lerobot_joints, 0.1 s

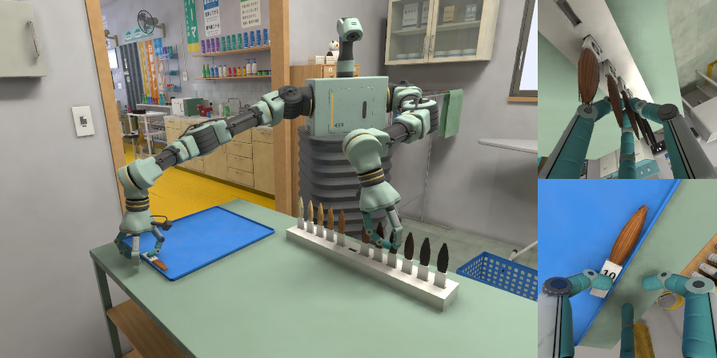R joints 52 63 -49 41 98 -89 50, 450 -711 15, 8 -9 -99, 62 -77 12, 44, tips 0 -30 132, 26 15 132, -25 15 132. L joints 85 -13 -100 48 105 -106 44, 611 -62 100, 26 27 -93, -61 79 6, 7, tips 0 11 147, 10 -6 146, -9 -5 146. Torso joints 434. Base. Camera 1293 -414 487, -95 8 -29, 10 99 -3
{"right_j1.pos": 51.9, "right_j2.pos": 63.3, "right_j3.pos": -48.9, "right_j4.pos": 40.6, "right_j5.pos": 98.4, "right_j6.pos": -89.1, "right_j7.pos": 50.3, "right_grip.pos": 31, "right_thumb_x.pos": 0.0, "right_thumb_y.pos": -29.9, "right_thumb_z.pos": 132.3, "right_index_x.pos": 25.7, "right_index_y.pos": 15.1, "right_index_z.pos": 132.3, "right_middle_x.pos": -25.5, "right_middle_y.pos": 15.1, "right_middle_z.pos": 132.2, "left_j1.pos": 85.4, "left_j2.pos": -13.4, "left_j3.pos": -99.8, "left_j4.pos": 47.9, "left_j5.pos": 104.9, "left_j6.pos": -106.0, "left_j7.pos": 44.4, "left_grip.pos": 5, "left_thumb_x.pos": 0.0, "left_thumb_y.pos": 11.3, "left_thumb_z.pos": 146.8, "left_index_x.pos": 10.2, "left_index_y.pos": -5.9, "left_index_z.pos": 146.0, "left_middle_x.pos": -9.3, "left_middle_y.pos": -5.2, "left_middle_z.pos": 145.8, "t1.pos": 434.3, "forward.pos": 0.0, "left.pos": 0.0, "turn_left.pos": 0.0}

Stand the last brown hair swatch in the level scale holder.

{"right_j1.pos": 51.5, "right_j2.pos": 63.5, "right_j3.pos": -48.9, "right_j4.pos": 41.0, "right_j5.pos": 98.5, "right_j6.pos": -88.8, "right_j7.pos": 50.5, "right_grip.pos": 31, "right_thumb_x.pos": 0.0, "right_thumb_y.pos": -30.2, "right_thumb_z.pos": 132.7, "right_index_x.pos": 25.7, "right_index_y.pos": 15.3, "right_index_z.pos": 132.1, "right_middle_x.pos": -25.1, "right_middle_y.pos": 15.6, "right_middle_z.pos": 132.5, "left_j1.pos": 85.4, "left_j2.pos": -13.4, "left_j3.pos": -99.8, "left_j4.pos": 47.8, "left_j5.pos": 104.9, "left_j6.pos": -106.0, "left_j7.pos": 44.3, "left_grip.pos": 0, "left_thumb_x.pos": 0.0, "left_thumb_y.pos": 3.3, "left_thumb_z.pos": 142.8, "left_index_x.pos": 8.2, "left_index_y.pos": -1.0, "left_index_z.pos": 144.0, "left_middle_x.pos": -6.3, "left_middle_y.pos": 0.8, "left_middle_z.pos": 143.8, "t1.pos": 434.2, "forward.pos": 0.0, "left.pos": 0.0, "turn_left.pos": 0.0}
